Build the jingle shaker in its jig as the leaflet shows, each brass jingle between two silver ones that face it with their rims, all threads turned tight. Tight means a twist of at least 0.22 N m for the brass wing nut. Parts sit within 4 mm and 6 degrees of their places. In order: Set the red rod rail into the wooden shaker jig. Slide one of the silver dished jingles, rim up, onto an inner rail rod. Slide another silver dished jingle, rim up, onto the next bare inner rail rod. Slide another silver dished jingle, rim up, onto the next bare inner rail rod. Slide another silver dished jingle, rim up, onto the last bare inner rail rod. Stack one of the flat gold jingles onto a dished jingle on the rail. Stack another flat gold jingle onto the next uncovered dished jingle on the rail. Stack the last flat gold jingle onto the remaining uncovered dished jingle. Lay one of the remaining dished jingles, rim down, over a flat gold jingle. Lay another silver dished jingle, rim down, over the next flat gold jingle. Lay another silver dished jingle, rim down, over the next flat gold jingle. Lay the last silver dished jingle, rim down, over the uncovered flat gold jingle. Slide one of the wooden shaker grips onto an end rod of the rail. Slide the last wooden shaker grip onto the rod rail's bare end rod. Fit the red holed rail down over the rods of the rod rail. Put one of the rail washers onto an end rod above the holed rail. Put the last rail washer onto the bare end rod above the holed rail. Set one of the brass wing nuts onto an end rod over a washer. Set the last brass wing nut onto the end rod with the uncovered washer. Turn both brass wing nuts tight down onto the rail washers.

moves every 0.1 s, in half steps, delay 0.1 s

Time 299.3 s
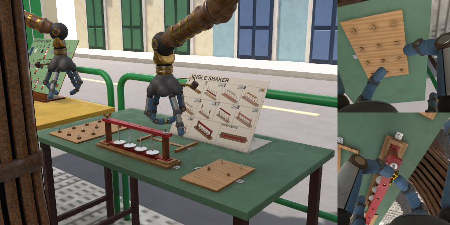C514 R497593583500600499410500456009t500487663i620500674m500515662r379500674e548476505 L377585690500600500401500512055t500538668i646500657m500463668r354500657e284468680

hold
hold
R499510497
R501518498m499496498
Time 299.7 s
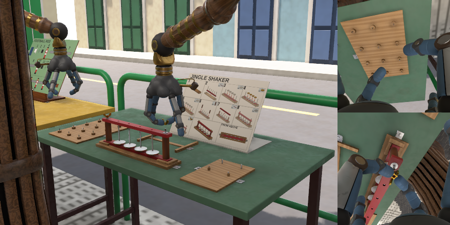C514 R497594583500600500411500455009t500487663i620500674m500515662r379500674e548477505 L377585689500600500401500512055t500538668i646500657m500463668r354500657e284468680

R501518498
R501512498
R499510497
R499508497
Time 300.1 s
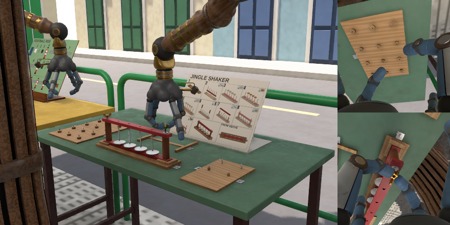C514 R497597583500600500410500455009t500487663i620500674m500515663r379500674e548479505 L377585690500600500401500512055t500538668i646500657m500463668r354500657e284468680

hold
hold
hold
R499504497
